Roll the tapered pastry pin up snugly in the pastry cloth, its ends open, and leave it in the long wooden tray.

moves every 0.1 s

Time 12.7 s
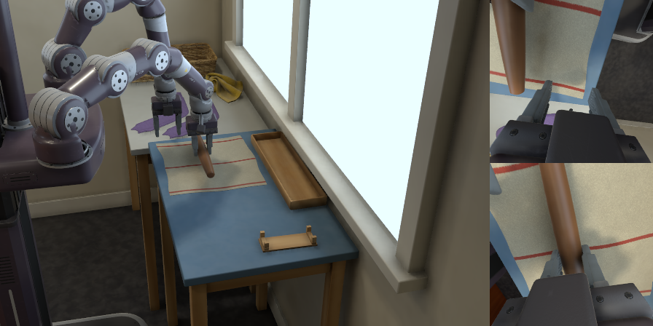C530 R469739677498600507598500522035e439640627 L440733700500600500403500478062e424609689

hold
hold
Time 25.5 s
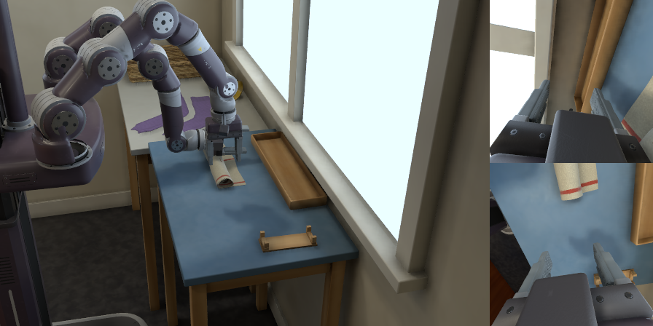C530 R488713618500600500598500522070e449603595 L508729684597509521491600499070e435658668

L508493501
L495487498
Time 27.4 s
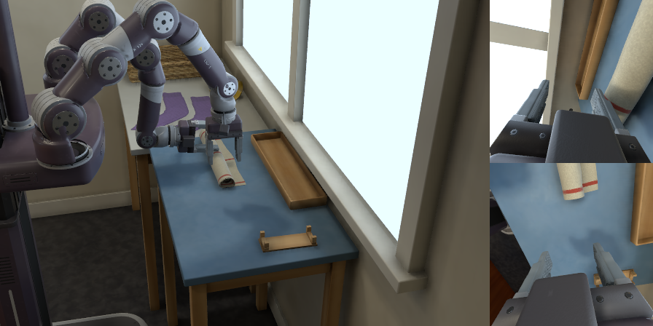C530 R488713618500600500598500522070e449603595 L485724679597510521491600498072e429650666

L498505499502500493500
L498509500501500495500
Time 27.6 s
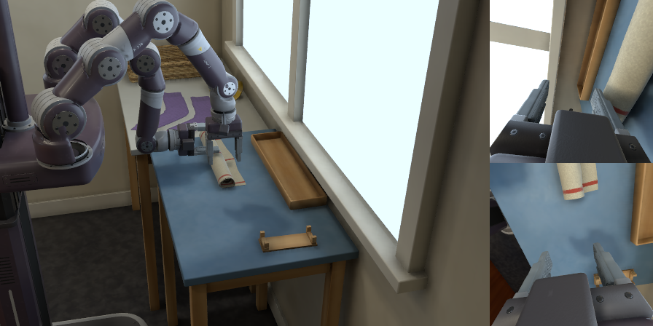C530 R488713618500600500598500522070e449603595 L484726679598504521496600499072e429655666

L501512500
L511507502501500499500
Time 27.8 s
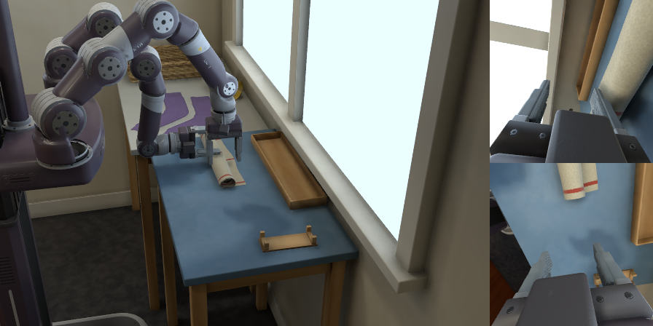C530 R488713618500600500598500522070e449603595 L485728679598502522498600500068e429658667

L521503504501500499500
L534503508500500498500
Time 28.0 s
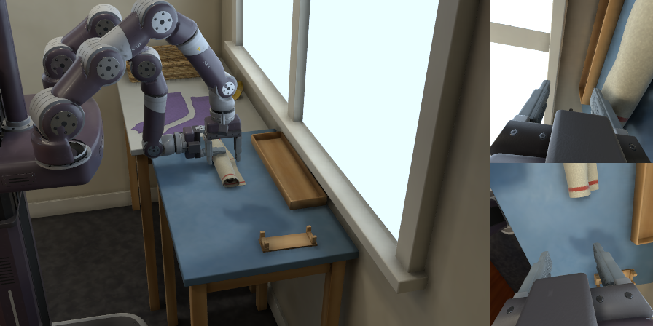C530 R488713618500600500598500522070e449603595 L491727680598500522500600501069e430659667

L543503510500500497500
L545503510500500498500
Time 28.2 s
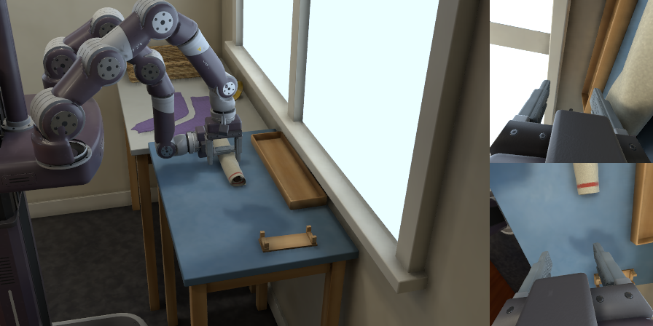C530 R488713618500600500598500522070e449603595 L502726683598496522504600501068e433661667

L544504509500500498500
L544504509
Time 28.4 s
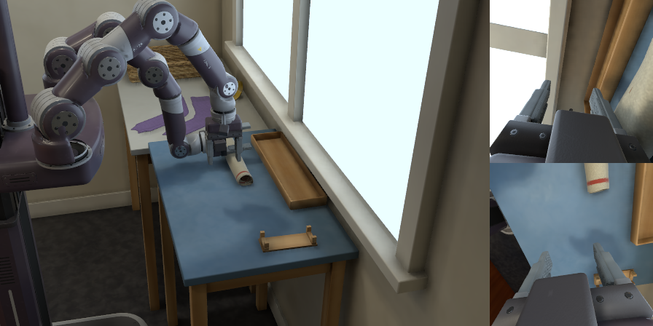C530 R488713618500600500598500522070e449603595 L512726685597494522506600502067e435664668

L542504508
L535505507
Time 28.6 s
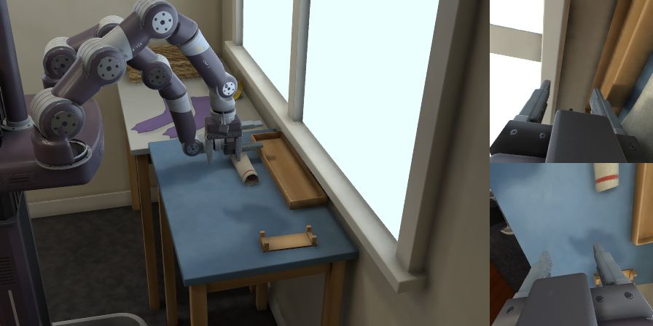C530 R488713618500600500598500522070e449603595 L519725687597494522505600502067e437666669

L527504505
L512497501
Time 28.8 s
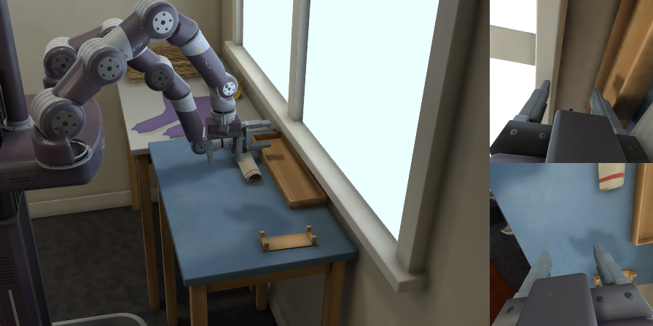C530 R488713618500600500598500522070e449603595 L526725688598496521504600502068e439667669

L500490499499500500500
L493490497498500506500
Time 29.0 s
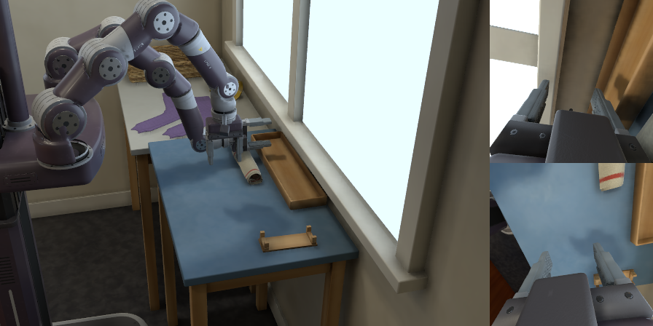C530 R489713618500600500598500522070e449603595 L526724688598499521501600501072e439664669

L488495496497500512500
L485499496496500515500
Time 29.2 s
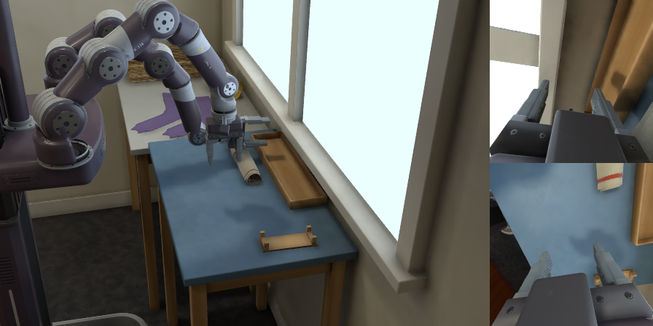C530 R489713618500600500598500522070e449603595 L524723687597507521493600499072e439657669

L485502496496500516500
L486503496496500517500
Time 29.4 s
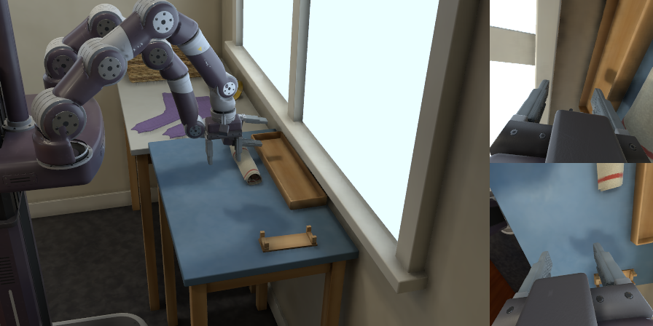C530 R488713618500600500598500522070e449603595 L520724686595522521478597495072e438650669

L485503496496500517500
L485503497496500517500
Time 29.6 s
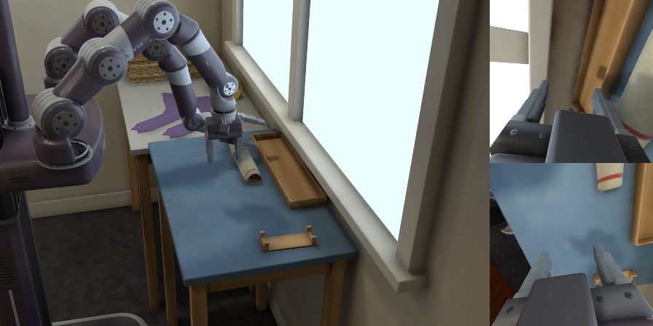C530 R488713618500600500598500522070e449603595 L517725686592535520466594492072e437643668

L485503497496500517500
L486504496496500517500
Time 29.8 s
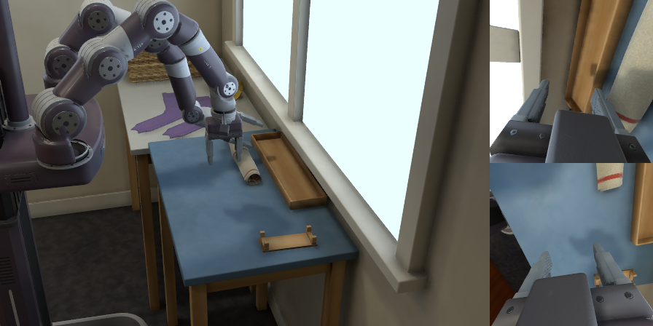C530 R488713618500600500598500522070e449603595 L513726685586547519454588490072e437637668

L487504496496500517497
L488505496496500518500
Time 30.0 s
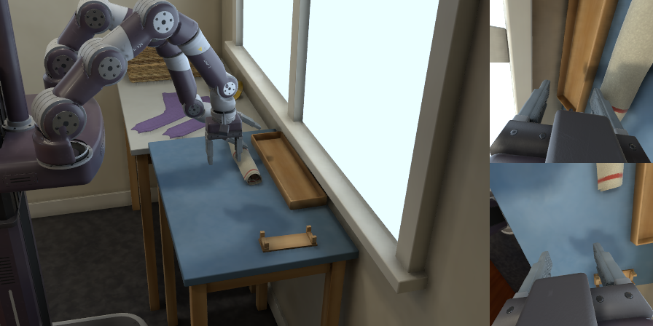C530 R488713618500600500598500522070e449603595 L511727684580558517443581487069e436633668

L488505497496500518500
L488506497496500517500
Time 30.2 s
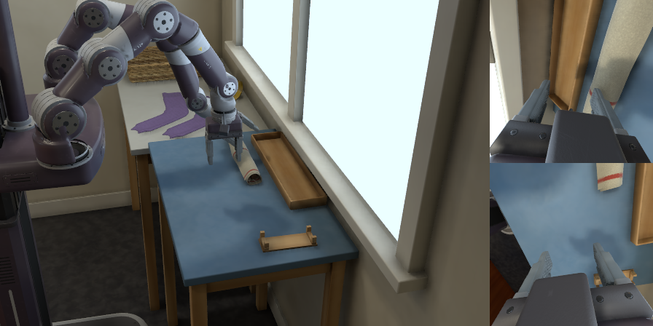C530 R488713618500600500598500522070e449603595 L508729684571569515433573485069e436629668

L489505497497500517500
L490506497497500517500
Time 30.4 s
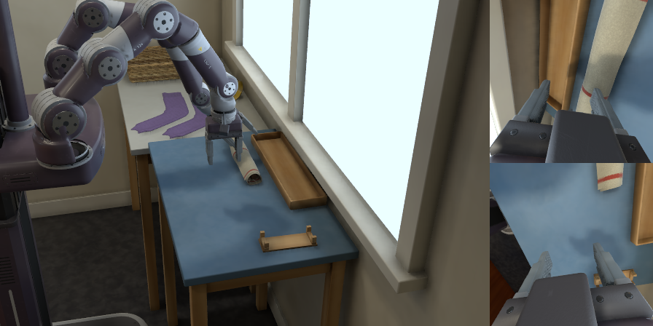C530 R488713618500600500598500522070e449603595 L506730683562578514424563483069e436626668

L490506497496500517497
L490506498496500517497
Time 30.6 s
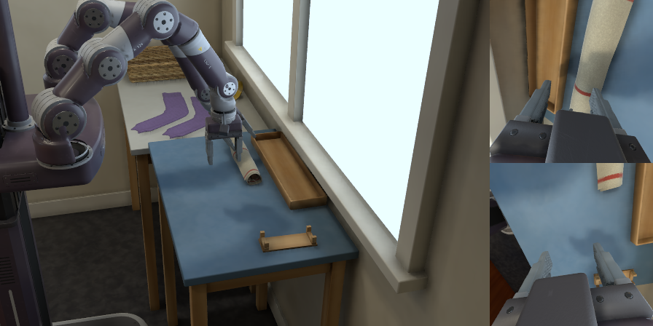C530 R488713618500600500598500522070e449603595 L505732683554583512419555482066e437625668

L490506498496500517500
L490506497496500517500
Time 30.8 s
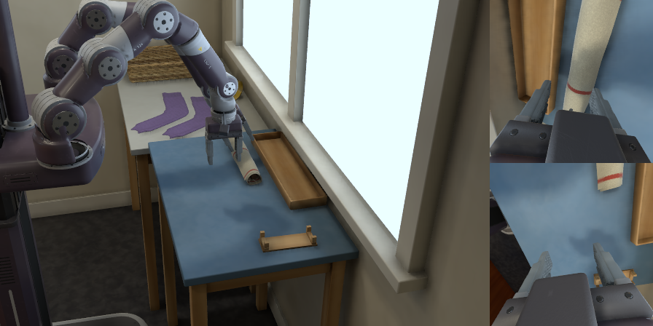C530 R488713618500600500598500522070e449603595 L502733683540591509411541480066e438625669

L490505497497500516500
L494502498498500509500
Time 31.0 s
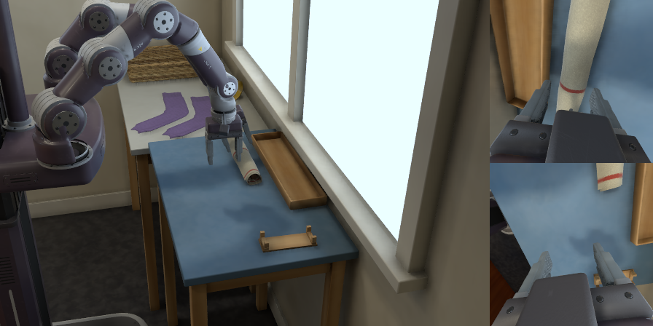C530 R488713618500600500598500522070e449603595 L501735682530595507407530480066e440626669

L497500499499500503500
hold
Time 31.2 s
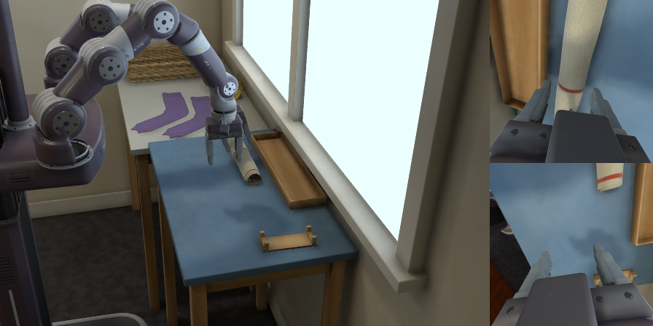C530 R488713618500600500598500522070e449603595 L500735682528596506407529479066e441626669

hold
L505510501500500499508
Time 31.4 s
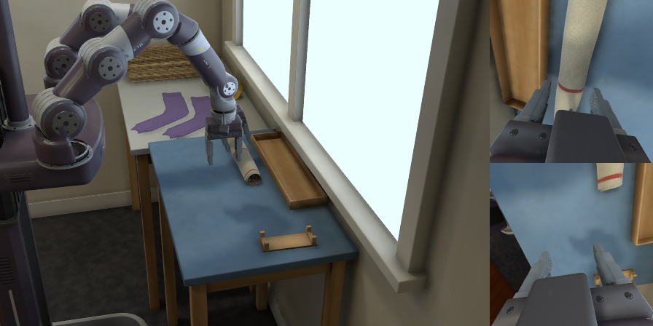C530 R488713618500600500598500522070e449603595 L500735682529596506407529479066e441626669

L510521502
L509524502
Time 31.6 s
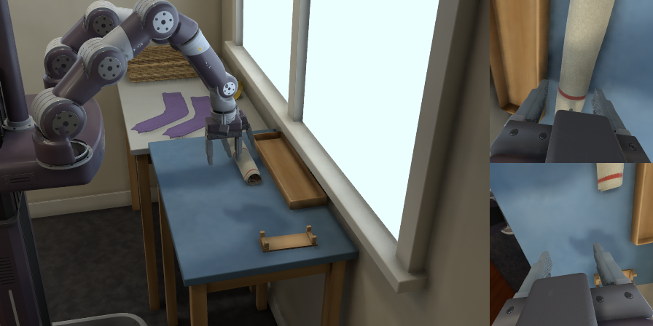C530 R488713618500600500598500522070e449603595 L503741683529596506407529479074e443631670

L506520501
L502511500
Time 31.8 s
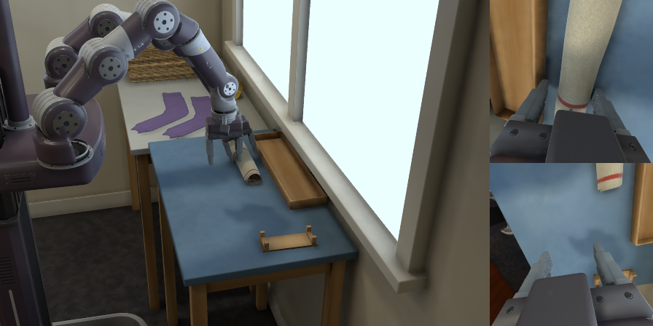C530 R489713618500600500598500522070e449603595 L504745683529596506407529479074e444636670

hold
L499500499501500500460
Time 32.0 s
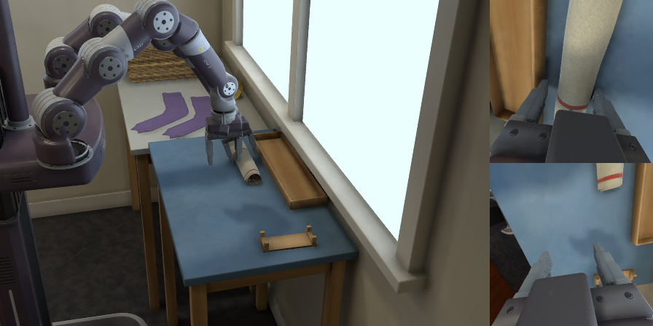C530 R488713618500600500598500522070e449603595 L504745683529596506407529479074e444636670

L499500499501500500460
L499500500500500500460
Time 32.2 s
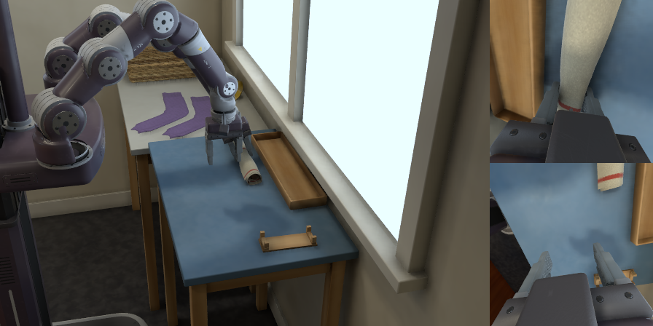C530 R488713618500600500598500522070e449603595 L504745683528596507407529480039e444637670

L500499500500500499461
L499498500500500499500
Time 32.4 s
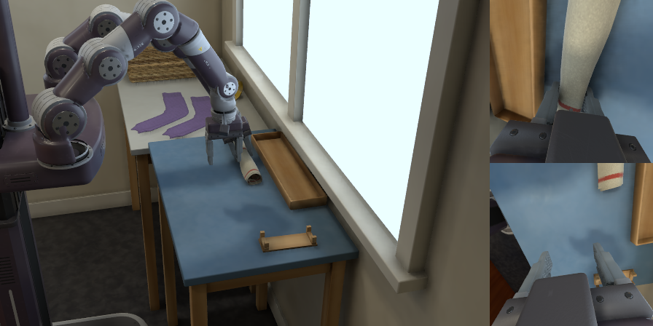C530 R488713618500600500598500522070e449603595 L504745683529595507407530479039e444637670

L499498499
hold
hold
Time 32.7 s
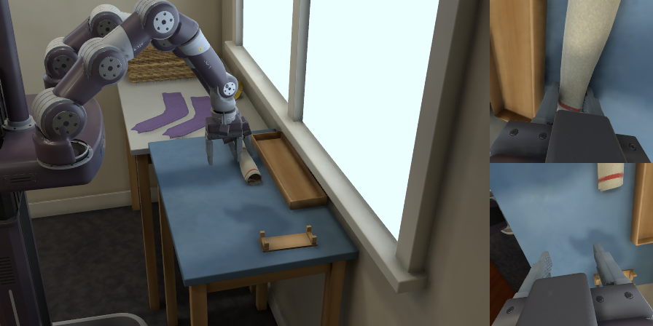C530 R488713618500600500598500522070e449603595 L504745683529595506407530479039e444637670

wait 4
L500498500
hold
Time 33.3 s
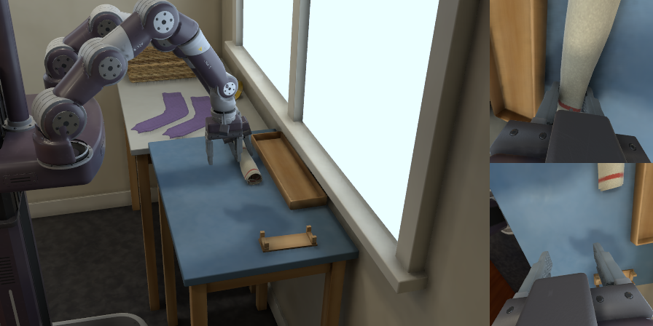C530 R488713618500600500598500522070e449603595 L504745683529595506407530479039e444637670

hold
hold
L503484498501500497500
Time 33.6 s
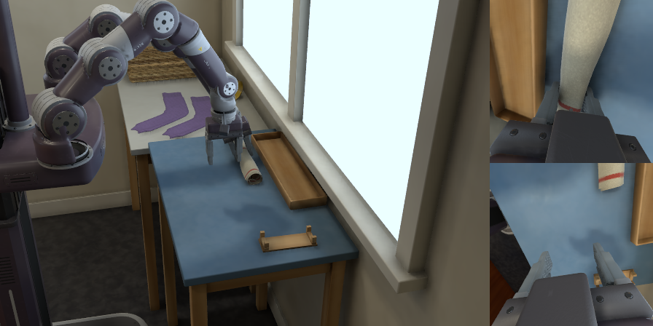C530 R488713618500600500598500522070e449603595 L504745683529595506407530479039e444637670

L509470495502500493500
L524474488502499490500
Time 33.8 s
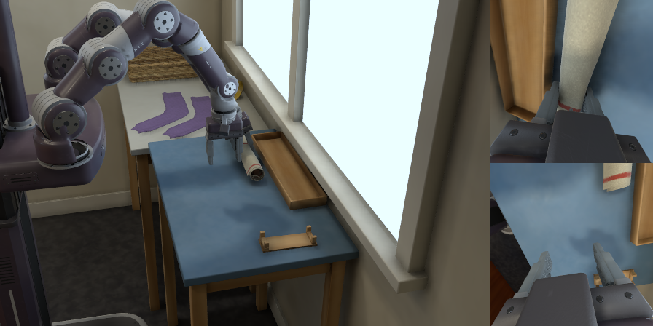C530 R488713618500600500598500522070e449603595 L507739682534594508408535480039e443632669

L539484481503499487500
L548490477504499485500
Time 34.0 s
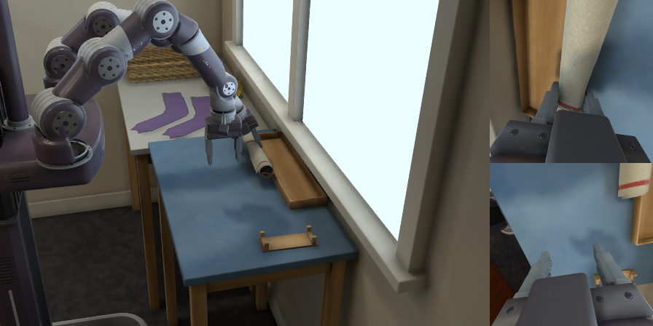C530 R488713618500600500598500522070e449603595 L515736679542590510412543480039e444633665

L549493476504498484500
L543497479503499486500
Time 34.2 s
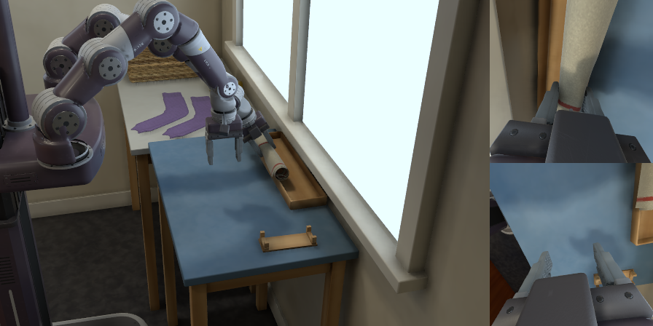C530 R489713618500600500598500522070e449603595 L526734673552584513418554480039e444640661

L533503486502499489500
L522510493
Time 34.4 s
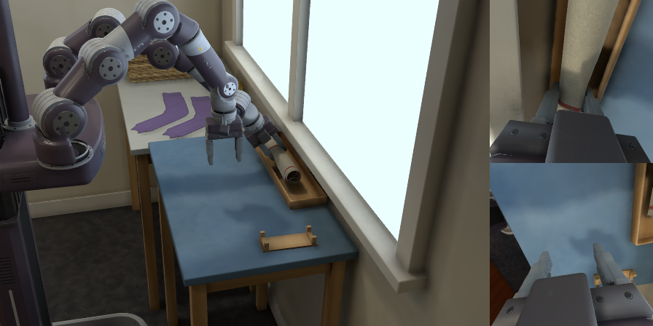C530 R489713618500600500598500522070e449603595 L532735671557581515421559480039e444648658

L513515499
L506515502
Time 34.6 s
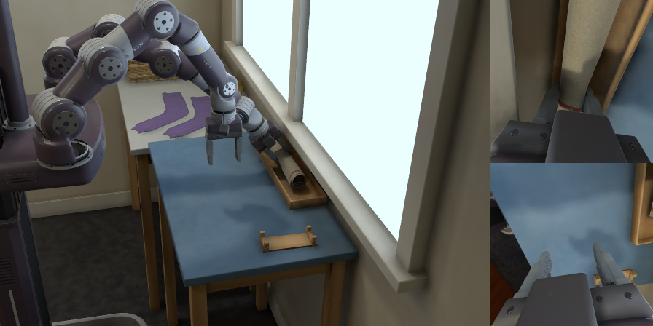C530 R488713618500600500598500522070e449603595 L537738669559579515423561480039e446653658

L502511502
L500505501
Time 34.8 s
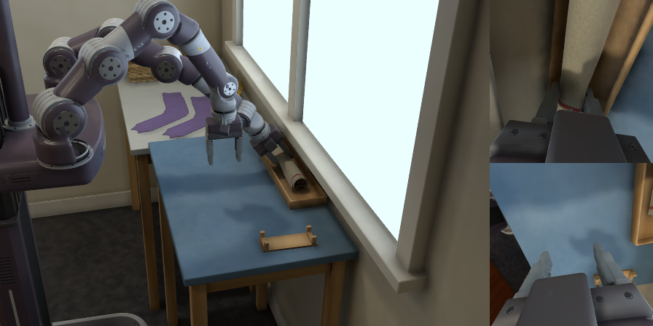C530 R489713618500600500598500522070e449603595 L538742670559579515424561480039e446656658

hold
hold
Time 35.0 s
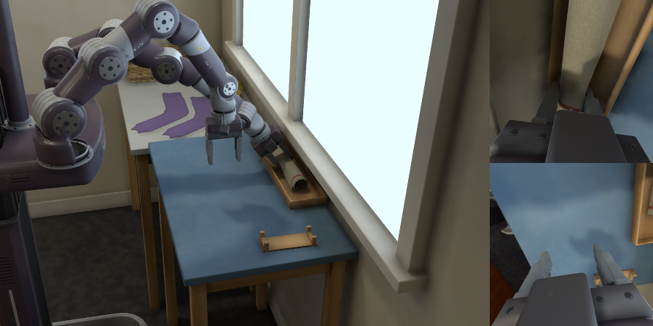C530 R488713618500600500598500522070e449603595 L538742670560579515424561480039e447657658

hold
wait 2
L500497500
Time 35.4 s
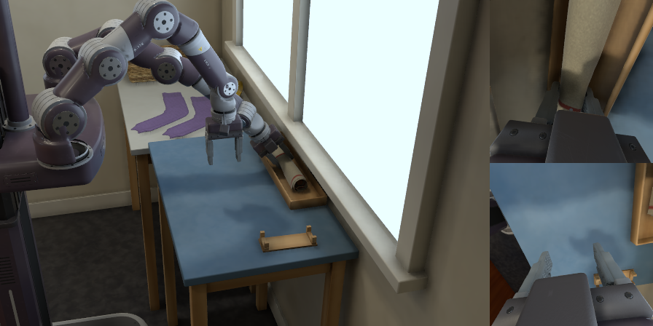C530 R488713618500600500598500522070e449603595 L538742670560579515424561480039e447657658

L502496500500500499511
L502495500
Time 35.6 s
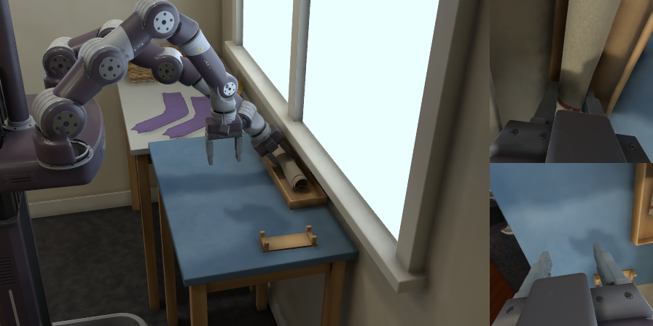C530 R488713618500600500598500522070e449603595 L539742670560579515424561480041e447657658

L499497499
L499495499
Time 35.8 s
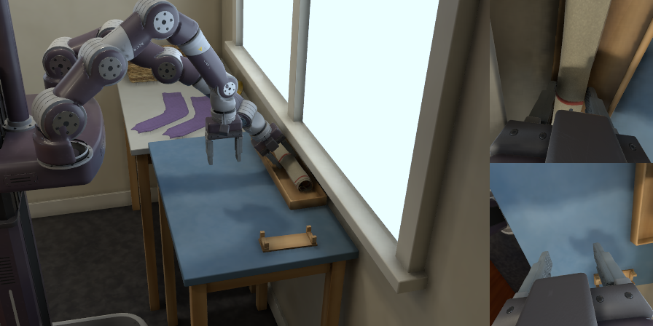C530 R488713618500600500598500522070e449603595 L539741670560578515424562480050e447656658

L497494499
L494492499
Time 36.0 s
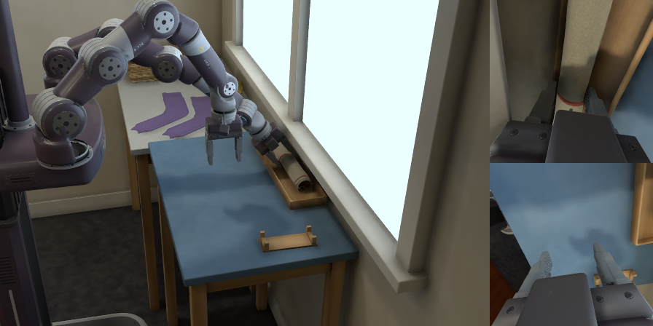C530 R488713618500600500598500522070e449603595 L539740670560578515424562480050e447655658

L491489498
L485479496
